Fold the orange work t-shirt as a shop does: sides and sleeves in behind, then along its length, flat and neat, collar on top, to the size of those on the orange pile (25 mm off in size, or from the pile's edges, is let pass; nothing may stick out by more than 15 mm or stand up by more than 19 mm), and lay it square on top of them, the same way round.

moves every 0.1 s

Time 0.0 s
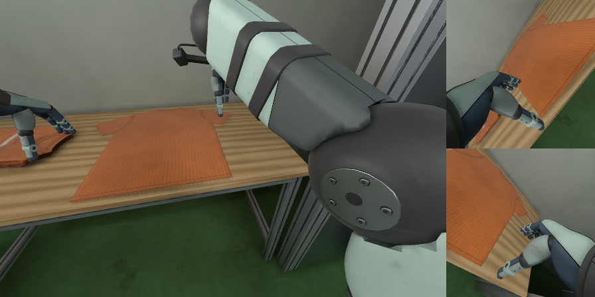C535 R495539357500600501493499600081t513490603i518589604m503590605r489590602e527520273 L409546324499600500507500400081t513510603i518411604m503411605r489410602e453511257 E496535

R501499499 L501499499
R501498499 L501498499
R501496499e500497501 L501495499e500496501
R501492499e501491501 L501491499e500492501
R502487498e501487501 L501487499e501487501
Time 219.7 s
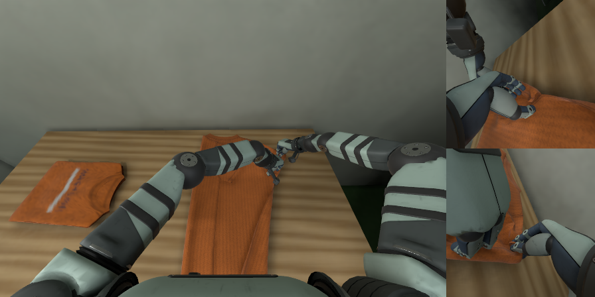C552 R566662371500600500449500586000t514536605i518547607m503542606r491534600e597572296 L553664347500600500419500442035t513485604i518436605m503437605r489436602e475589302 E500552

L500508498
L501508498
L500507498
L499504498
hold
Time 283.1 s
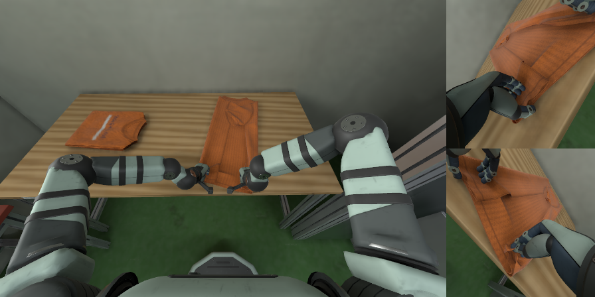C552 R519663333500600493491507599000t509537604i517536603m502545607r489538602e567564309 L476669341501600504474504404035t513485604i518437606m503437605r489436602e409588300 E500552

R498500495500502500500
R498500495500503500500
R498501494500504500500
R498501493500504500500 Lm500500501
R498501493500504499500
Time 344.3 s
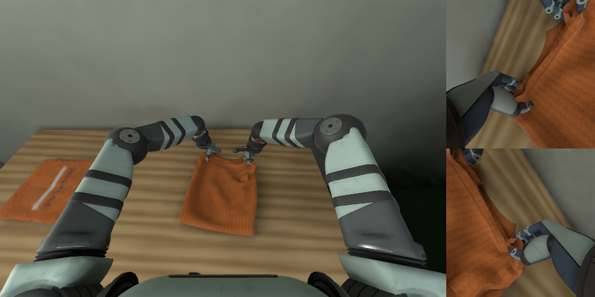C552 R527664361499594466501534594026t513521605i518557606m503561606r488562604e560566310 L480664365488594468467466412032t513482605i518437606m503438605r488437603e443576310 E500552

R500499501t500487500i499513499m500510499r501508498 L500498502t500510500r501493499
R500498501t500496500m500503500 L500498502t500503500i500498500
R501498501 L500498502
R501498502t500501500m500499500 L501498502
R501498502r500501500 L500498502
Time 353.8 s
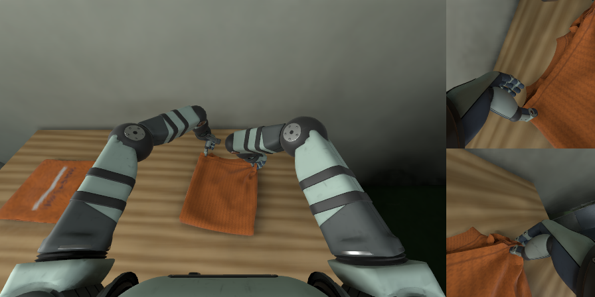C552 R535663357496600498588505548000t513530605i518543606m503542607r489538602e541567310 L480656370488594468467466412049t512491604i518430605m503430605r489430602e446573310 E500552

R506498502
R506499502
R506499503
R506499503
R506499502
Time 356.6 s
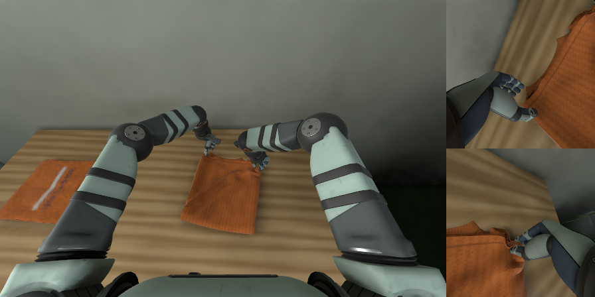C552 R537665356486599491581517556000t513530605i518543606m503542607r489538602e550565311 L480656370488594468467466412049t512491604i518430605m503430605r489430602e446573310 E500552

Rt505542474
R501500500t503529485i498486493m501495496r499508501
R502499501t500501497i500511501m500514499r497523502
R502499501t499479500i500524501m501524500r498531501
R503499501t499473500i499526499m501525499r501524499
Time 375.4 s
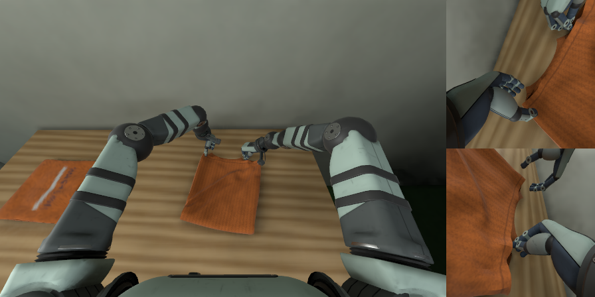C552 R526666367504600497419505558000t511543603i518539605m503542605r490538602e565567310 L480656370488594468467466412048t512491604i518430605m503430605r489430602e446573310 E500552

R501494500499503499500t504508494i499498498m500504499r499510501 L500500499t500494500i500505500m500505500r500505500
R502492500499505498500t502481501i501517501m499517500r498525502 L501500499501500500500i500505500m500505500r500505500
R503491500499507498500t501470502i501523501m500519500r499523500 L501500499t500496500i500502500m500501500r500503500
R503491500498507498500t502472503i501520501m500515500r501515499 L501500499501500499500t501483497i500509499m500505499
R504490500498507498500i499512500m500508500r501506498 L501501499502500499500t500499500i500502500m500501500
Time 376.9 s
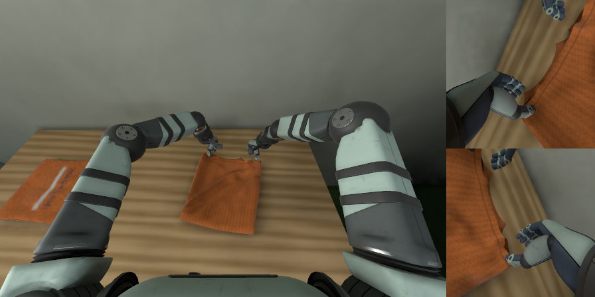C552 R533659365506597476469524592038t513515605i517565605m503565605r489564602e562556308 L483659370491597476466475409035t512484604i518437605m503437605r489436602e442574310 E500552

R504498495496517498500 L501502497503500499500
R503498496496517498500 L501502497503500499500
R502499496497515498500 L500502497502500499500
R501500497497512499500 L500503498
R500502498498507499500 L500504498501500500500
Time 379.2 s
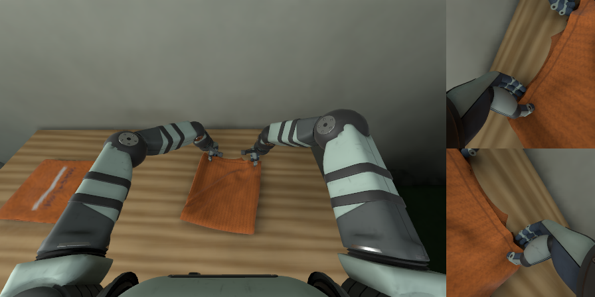C552 R535667363502595469496531595029t513519605i517561605m503561605r489561602e558562310 L484667369492598480466479408028t513481604i518440605m503441605r489440602e440579310 E500552

R500501497t500504500i500495500m500495500r500496500 Lt500496500i500504500m500505500r500506500
R500501497t500504500i500495500m500495500r500496500 L499500497t500496500i500504500m500505500r500506500
R500500497t500504500i500495500m500495500r500496500 L499500497t500495500i500504500m500505500r500506500
R500500497t500504500i500495500m500495500r500496500 L499500497i500504500m500505500r500506500
R500500497t500505500i500494500m500495500r500496500 L499500497t500495500i500505500m500505500r500506500
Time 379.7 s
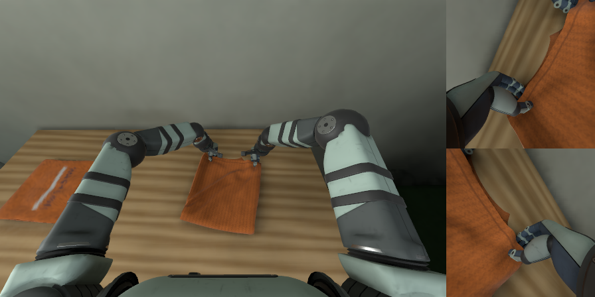C552 R535668361502595469496531595015t513525605i517553606m503553605r489554602e558562310 L483668368492598480466479408015t513475605i518447605m503449605r489450603e440579310 E500552

R500500497t500505500i500494500m500495500r500496500 Lt500495500i500505500m500505500r500506500
Rt500505500i500494500m500494500r500496500 Lt500495500i500505500m500506500r500506500
R500498498t500506500i500493500m500494500r500496500 L500499498t500494500i500505500m500506500r500506499
Rt500507500i500492499m500494500r500496500 L500498498t500493499i500506500m500507499r500506499
Rt500508499i500492498m500494499r500496500 Lt500492499i500506500m500507499
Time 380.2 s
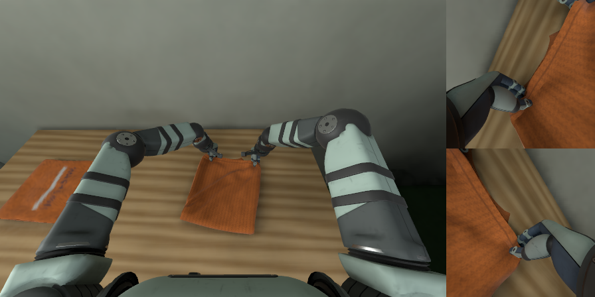C552 R535668361502595469496531595002t513530606i518545606m503545606r489548602e559562310 L483668368492598480466479408005t513471606i518453606m503455607r489459602e439579310 E500552

R499499499t500509499i500493498m500493499r500495500 L499499499t500496499i500507499m500507499
Ri500496499m500498499r500495500 Li500508498
Rt502522492i498488495m501494497r501493500 Lt502480493i499512496m501507496
R500499499t504537481i497479490m501490494 Lt504464483i498519491m502511493
Rt507545471i497473485m502486492 Lt506454472i497524486m502515490
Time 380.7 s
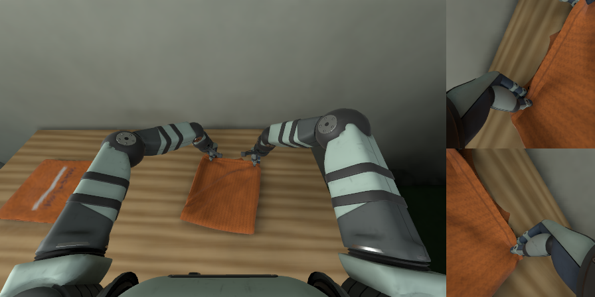C552 R535667361502595469496531595000t512532606i516542605m505542606r490540602e558562310 L483667368492598480466479408001t513471606i518457606m502458607r489461602e439579310 E500552

Ri498474485 Li497525486
hold
hold
hold
hold
R500496498 L500496498
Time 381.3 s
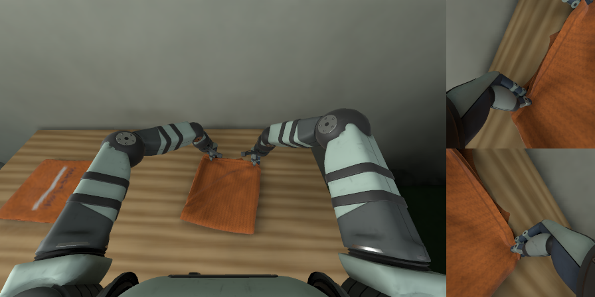C552 R535667361502595469496531595000t513534606i519543606m503540605r490538602e558562310 L483667368492598480466479408000t513469605i518457606m503458607r489461602e439579310 E500552

R499491497 L500492498
R499487496 L499488497
R499485494 L499486496
R499485493 L499484495
R499486493 L500486495
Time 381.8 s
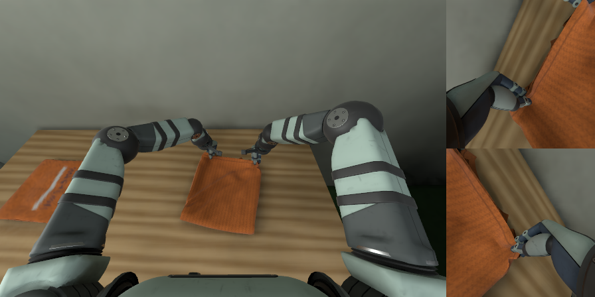C552 R534661359502595469496531595000t513535605i519543606m503540605r490538602e560556308 L483661367492598481466479408000t513469605i518457606m503458607r489461602e437574310 E500552

R499491496 L500491497
hold
hold
hold
hold
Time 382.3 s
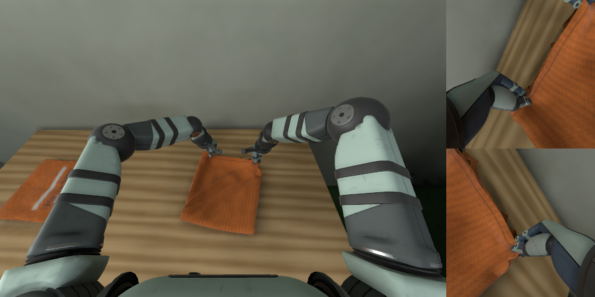C552 R534659358502595469496531595000t512535605i519543606m502540605r490538602e560554308 L483659366492598480466479408000t513469605i518457606m503458607r489461602e436573310 E500552

hold
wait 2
R499493497501500500500 L499493497
R499487495 L498487494
R498482492502499501500 L498481491501499499500
R498478491 L498478490
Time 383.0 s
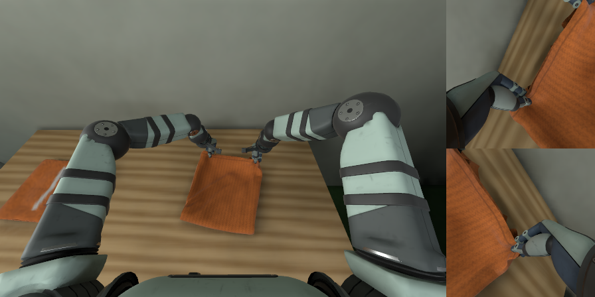C552 R534655356501596471495529595000t512535605i519543606m502540605r490538602e561550306 L483655364493598481466480408000t513469605i518457606m503458607r489461602e433569309 E500552

R497474491502499500500 L497475490e490487497
R497473490503498500500 L497473489500499500500e489487496
R497473490 L497473489501499500500
R497473490502499500500e506483490 L497473488
R497473490502499500500 L498473488500499500500
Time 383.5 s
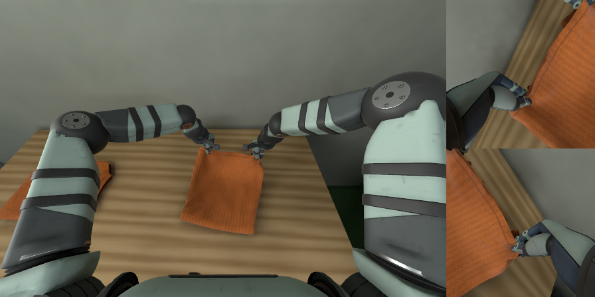C552 R532641352502597475493525597000t512535605i519543606m502540605r490538602e565538301 L481641359494598482467481407000t513469605i518457606m503458607r489461602e427561307 E500552

R497473490502499500500 L498473489500499500500
R498474491502499500500 L497474490501499500500
R498477492502499500500 L497476490
R498481493502499500500 L498481491
R498485494 L499486494500500500500
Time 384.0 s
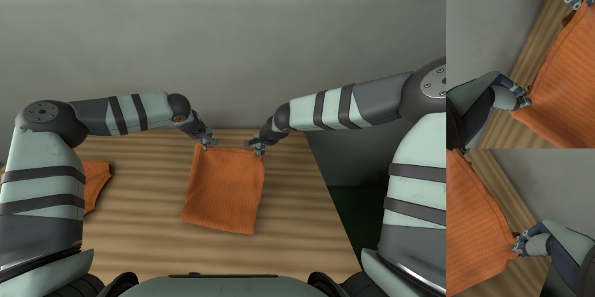C552 R531628348502598479491521597000t512535605i519543606m502540605r490538602e567529294 L480628354494598483468482407000t513469605i518457606m503458607r489461602e423553304 E500552

L499492497
R500497499
L500499499
hold
hold
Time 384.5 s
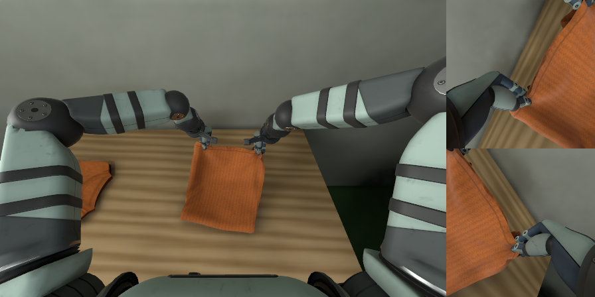C552 R531626347502598479491521597000t512535605i519543606m502540605r490538602e567528293 L480626353494598483469482407000t513469605i518457606m503457607r489461602e423552303 E500552

hold
L500499498
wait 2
L500499499
B495500500
B486501500
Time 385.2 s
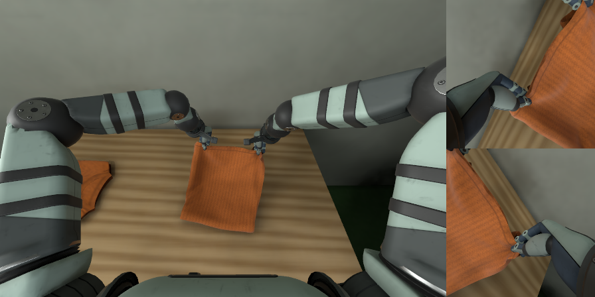C552 R531627346502598479491522597000t512535605i519543606m502540605r490538602e567528292 L480627353494598483469482407000t513469605i518457606m503457607r489461602e423551302 E500552

B475502500
B465503500
B456504500
R499498496501500500500 B449504500
B443504500
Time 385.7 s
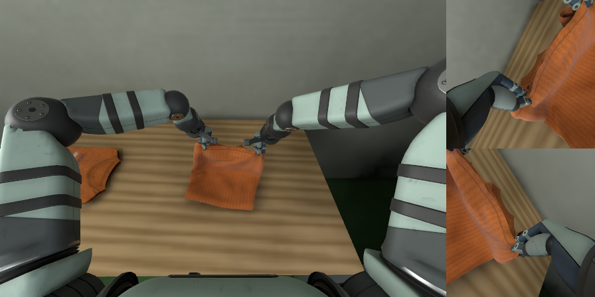C552 R531626346502598479491521597000t512535605i519543606m502540605r490538602e568527295 L480626353494598483468483407000t513469605i518457606m503457607r489461602e423551305 E500552

B439505500
R501500500 B435505500
B433505500
B432505500
B435505500
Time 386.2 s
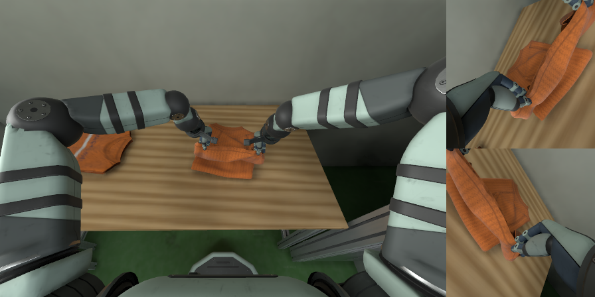C552 R531626347502598480491521597000t512535605i519543606m502540605r490538602e567528297 L480626353494598483468483407000t513469605i518457606m503457607r489461602e423551307 E500552

B437505500
B442505500
B447504500
B455504500
B463503500
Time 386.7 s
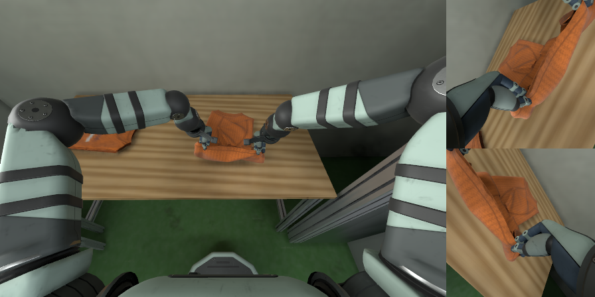C552 R531626348502598480491520597000t512535605i519543606m502540605r490538602e567528296 L480626354494598484468483407000t513469605i518457606m503457607r489461602e423552306 E500552

B472502500
B482501500
hold
hold
hold
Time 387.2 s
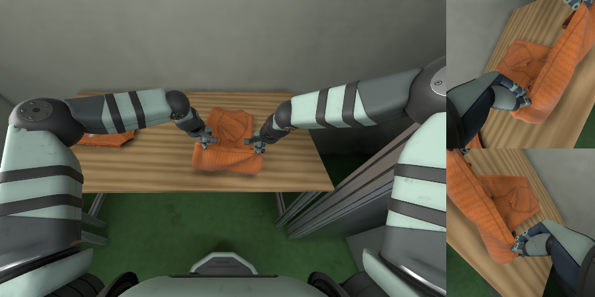C552 R531627348502598479491521597000t512535605i519543606m502540605r490538602e567528293 L480627354494598483468482407000t513469605i518457606m503457607r489461602e423552303 E500552

hold
hold
hold
hold
hold
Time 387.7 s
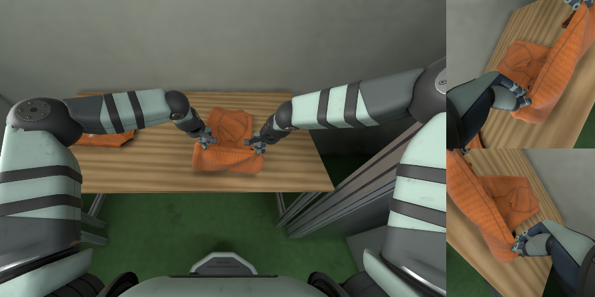C552 R531626347502598480491521597000t512535605i519543606m502540605r490538602e567528293 L480626354494598483469483407000t513469605i518457606m503457607r489461602e423551303 E500552

hold
hold
hold
hold
hold
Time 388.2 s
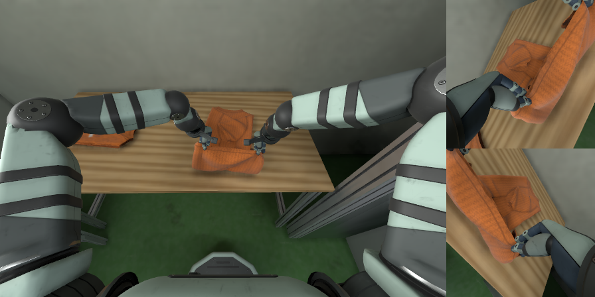C552 R531627347502598479491521597000t512535605i519543606m502540605r490538602e567528293 L480626353494598483468482407000t513469605i518457606m503457607r489461602e423551303 E500552

hold
R501493506501500500500 L500493506
R501486514 L501486513501500500500
R501481520502500500500 L502482519502499499500
R502480525503499500500 L502482523502499499500
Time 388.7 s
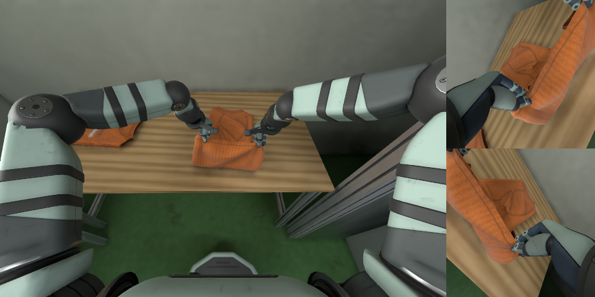C552 R531620354502598482491518598000t512535605i519543606m502540605r490538602e566527292 L481621360495599485469484406000t513469605i518457606m503457607r489461602e425550303 E500552

R502482527504499500500 L502483526503500499500
R502486527504499501500 L502485526503500499500
R502489527504500501500 L501489525503499499500
R502492525503500500500 L501492523503499500500
R501495523504499500500 L501495522503499500500
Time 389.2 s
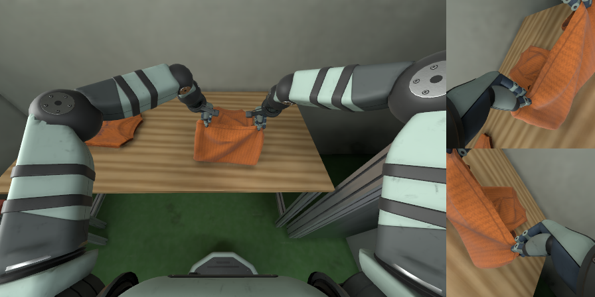C552 R532614369501599488489512599000t512535605i519543606m502540605r490538602e564529295 L481614374496599490470489405000t513469605i518457606m503457607r489461602e432548304 E500552

R501498521504499500500 L501497520503499499500
R501501520504499500500 L501501518503500499500
R500506519504499501500 L501505517503500499500
R500516518503498501500 L500514516503500499500
R500526518503497500500 L500522516503500499500
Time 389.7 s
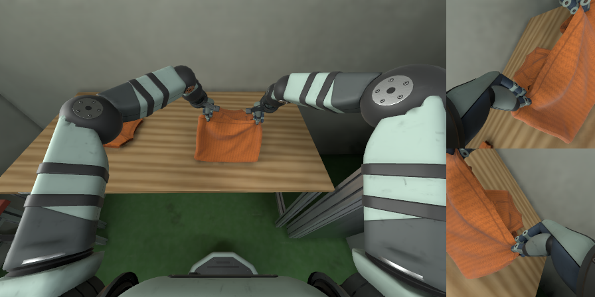C552 R532619381501600494486506599000t512535605i519543606m502540605r490538602e561536300 L482619385498600494470494405000t513469605i518457606m503457607r489461602e439553307 E500552

R500533517504498500500 L499529515503500499500
R500536514504498501500 L499532513503500499500
R500534509503497501500 L500531508504500498500
R500531505503497500500 L500529503504500498500
R499525498504498500500 L498524496503500499500e493520502
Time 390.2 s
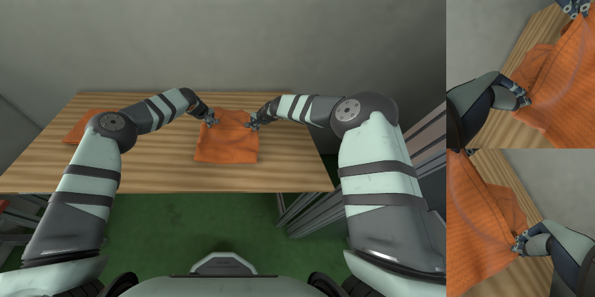C552 R532636387500600499482501598000t512535605i519543606m502540605r490538602e559550306 L482634391500600500470500405000t513469605i518457606m503457607r489461602e441564309 E500552

R498521490504498501500 L498521489503500499500
R498519482503498501500 L497520480503500499500
R498517476503498501500 L496518472503499499500
R497515471504499501500 L496517467503500499500
R496514469504499500500e512501498 L496516465503500499500
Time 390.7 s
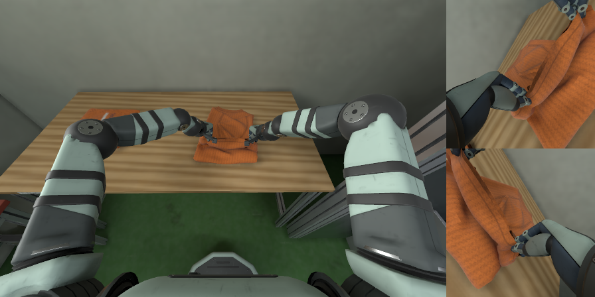C552 R531647378498600505479494598000t512535605i519543606m502540605r490538602e564551307 L480645380501600505470505405000t513469605i518457606m503457607r489461602e428568308 E500552

R497514470503498500500e510503499 L495515465503500499500
R497513471502498501500 L496514468503500498500
R497512472502499501500 L497514470
R497511473502499501500 L497512471501499499500
R498510473501499500500 L497511472502499500500e488509495
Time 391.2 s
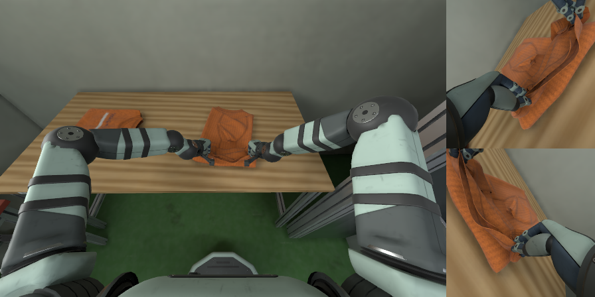C552 R530655362497599510476489597000t512536605i519543606m502540605r490538602e568552306 L478654362503599510471511405000t513469605i518457606m503457607r489461602e418570305 E500552

R498510473501499500500t507541473 L497511471
R498509473502499500500 L498510471501500499500
R498509472502498501500 L497510471502499499500
R498509472 L498510472
R498508472502499500500 L498509471501499500500
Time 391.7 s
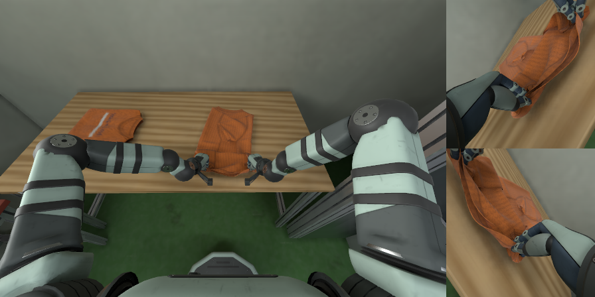C552 R529660348496599513474486596000t512536605i519543606m502540605r490538602e570553306 L477659347504599513472514405000t513469605i518457606m503457607r489461602e412574303 E500552

R498507472502499500500 L498508471501499499500
R498507471502499501500 L498507471502499499500
R498505472 L498506472e493510496
R499504474501499500500 L499505474501500500500
R499503479501499500500e503508501 L499503479501500500500
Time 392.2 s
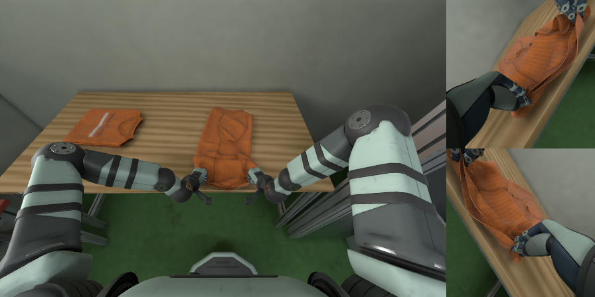C552 R528663333495599516472483595000t512536605i519542606m502540605r490538602e570557307 L477663333505599516473516405000t513469605i518457606m503457607r489461602e409578301 E500552

R499502484501499500500 L499502484501499500500
R500501491 L500501490
R500500496
hold
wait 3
L500499500
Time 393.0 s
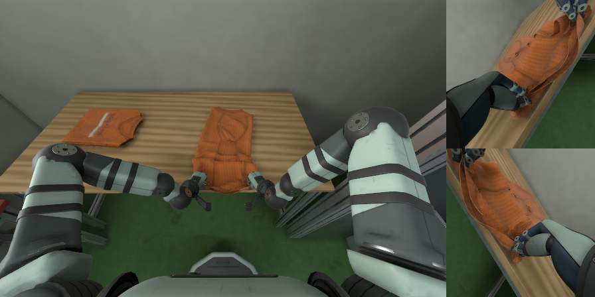C552 R527664330495599517472483594000t512536605i519542606m502540605r490538602e571558307 L477664330505599516474517405000t513469605i518457606m503457607r489461602e408579300 E500552

hold
L500499500501500500500
hold
hold
hold
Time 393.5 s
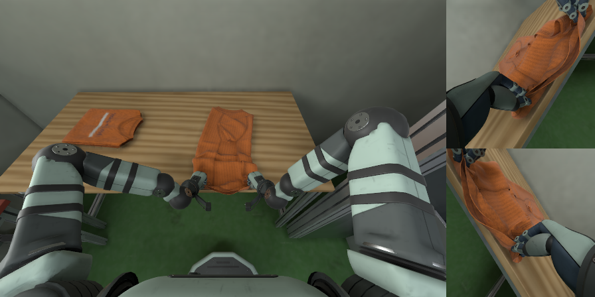C552 R527664330495598517472483594000t512536605i519542606m502540605r490538602e571558307 L476664330504598517474518405000t513469605i518457606m503457607r489461602e408579300 E500552

R500502499502500501500 L501502499501500499500
R500505498504500501500 L500505499502500499500
R500507498505500501500 L500506498
R501506499505500501500 L500505499502500499500
hold
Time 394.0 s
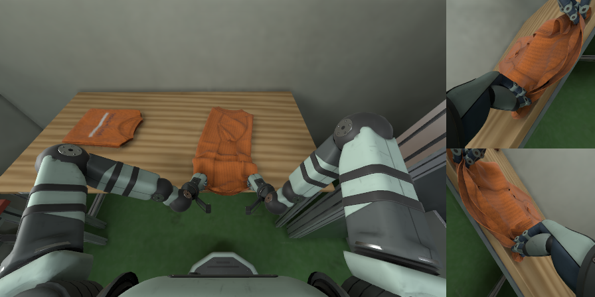C552 R528666330494597523472476593000t512536605i519542606m502540605r490538602e569563309 L477666330506598520474520406000t513469605i518457606m503457607r489461602e409580301 E500552

L500500499501500500500
hold
L500500499
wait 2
R500500497t507540475i496475486m502489493r499501500
R501500496t504524487i498489494m501500497r498509502
